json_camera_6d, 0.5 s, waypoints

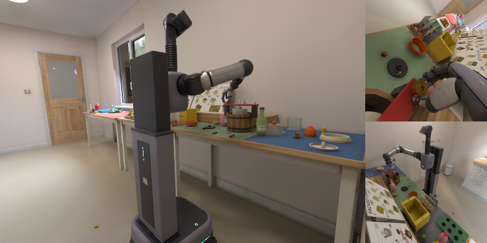R 330 -146 1288, 5 99 13, -70 -5 72, 22, tips 12 22 104, 20 58 105, 5 56 105, -8 34 50. Base. Camera 998, -3 -99 -15
{"arm": {"position": [0.330, -0.146, 1.288], "rotation": [-0.715, 0.125, -0.687, -0.697, -0.054, 0.715], "gripper": 0.022, "thumb": [0.012, 0.022, 0.104], "index": [0.020, 0.058, 0.105], "middle": [0.005, 0.056, 0.105], "ring": [-0.008, 0.034, 0.050]}, "base": [0.000, 0.000, 0.000]}

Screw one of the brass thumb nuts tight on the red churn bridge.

{"arm": {"position": [0.328, -0.146, 1.288], "rotation": [-0.926, -0.025, 0.377, 0.376, -0.144, 0.915], "gripper": 0.008, "thumb": [0.015, 0.037, 0.100], "index": [0.019, 0.049, 0.104], "middle": [0.005, 0.048, 0.102], "ring": [-0.008, 0.035, 0.047]}, "base": [0.000, 0.000, 0.000]}
